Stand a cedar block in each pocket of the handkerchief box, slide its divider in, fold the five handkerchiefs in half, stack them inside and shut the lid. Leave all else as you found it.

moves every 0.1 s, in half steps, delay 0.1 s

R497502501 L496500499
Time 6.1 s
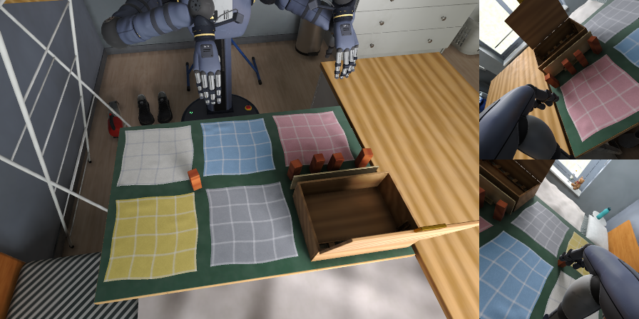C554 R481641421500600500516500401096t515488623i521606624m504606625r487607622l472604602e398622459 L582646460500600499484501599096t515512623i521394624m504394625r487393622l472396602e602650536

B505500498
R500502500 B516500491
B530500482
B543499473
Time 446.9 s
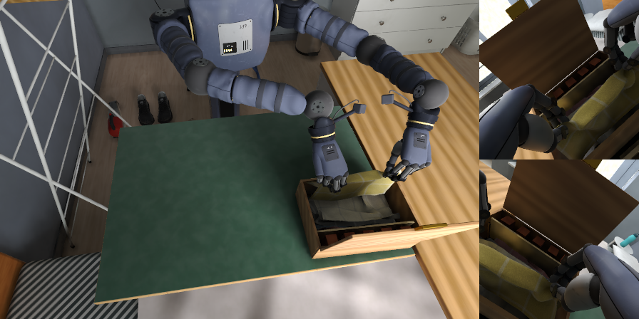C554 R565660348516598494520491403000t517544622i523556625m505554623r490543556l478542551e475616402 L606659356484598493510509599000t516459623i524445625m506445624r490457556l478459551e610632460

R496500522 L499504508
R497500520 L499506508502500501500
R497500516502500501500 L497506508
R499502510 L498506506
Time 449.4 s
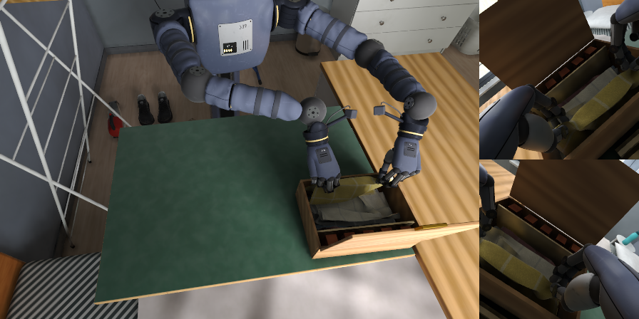C554 R565670352517598494520491403000t517544622i523556625m505554623r490543556l478542551e473622400 L606670357485598492511510599000t516459623i524445625m506445624r490457556l478459551e611638462

R502516484494500500500 L502516484494500500500
R502516477492500497500 L504516478493500502500
R503520473492500497500 L501520473493500502500
R502520471492500497500 L502520471494500500500
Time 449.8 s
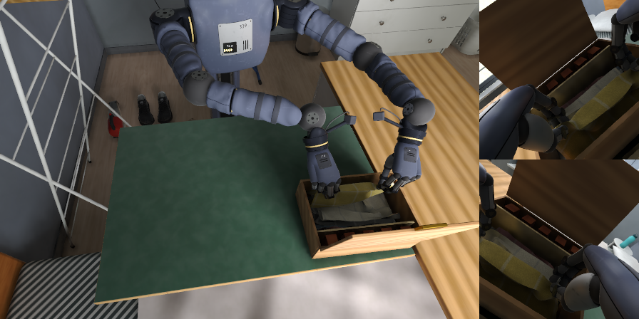C554 R565673348517598489520486403000t517544622i523556625m505554623r490543556l478542551e474625400 L607673353484598488510514598000t516459623i524445625m506445624r490457556l478459551e609639461

R501518473494500500500 L501520473494500500500
R502518475494500500500 L504516476494500500500
R504516478 L504514478494500500500
R501514479496500499500 L503514480496500501500
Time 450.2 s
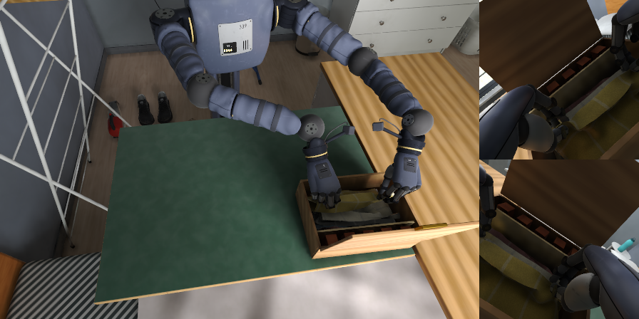C554 R566677342518597485520481404000t517544622i523556625m505554623r490543556l478542551e476628402 L607677347483597483511519598000t516459623i524445625m506445624r490457556l478459551e605641456

R500510481494500498500 L502512482496500501500
R502508484494500498500 L500508483494500500500
R502506488494500498500 L501506485494498500500
R503506492 L501506490
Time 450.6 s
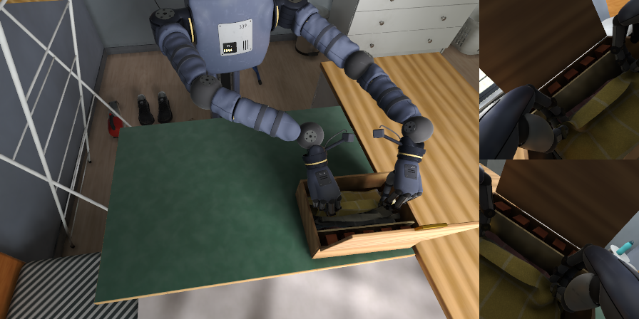C554 R566680338519596482520478405000t517544622i523556625m505554623r490543556l478542551e478630403 L608680343483596480511522597000t516459623i524445625m506445624r490457556l478459551e601642452

R500504494
R499500497498500499500
hold
L500500500
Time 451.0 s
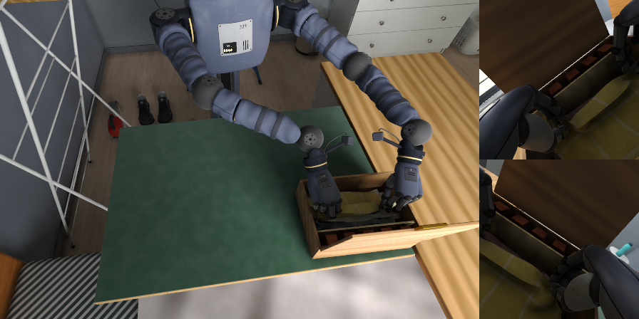C554 R567681337520596480520476405000t517544622i523556625m505554623r490543556l478542551e479631403 L608680342483596478510524597000t516459623i524445625m506445624r490457556l478459551e600642451

hold
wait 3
L498498499
L498498499
hold
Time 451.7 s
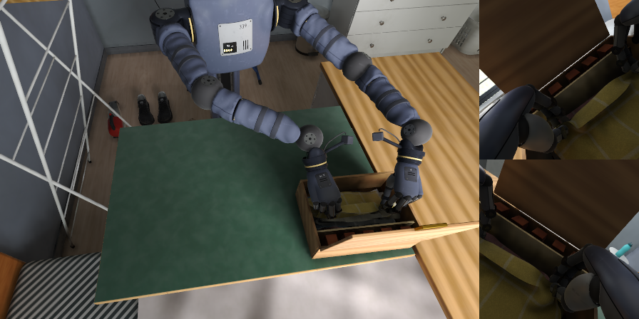C554 R567680337520596480520476405000t517544622i523556625m505554623r490543556l478542551e478631403 L608680341483596478510524597000t516459623i524445625m506445624r490457556l478459551e600642451

hold
R499502496 L501500498497500501500
R501504490 L500502494
R502504488498500499500 L499506491
R501504490 L499504491498500499500
